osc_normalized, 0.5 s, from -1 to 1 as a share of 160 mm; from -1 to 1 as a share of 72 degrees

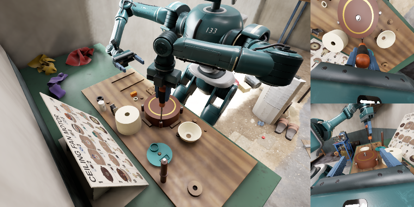R 383 -174 1010, 3 100 1, 100 -3 0, 100. L 449 111 1040, 3 -1 -100, -34 94 -2, 29. Base. Camera 784 460 1485, -46 -54 -71, -75 66 -1

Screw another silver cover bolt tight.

[0.000, 0.000, 0.000, 0.000, 0.000, 0.000, -0.81, 0.001, 0.002, 0.038, -0.001, 0.001, 0.008, 1.00, 0.000, 0.000, 0.000]
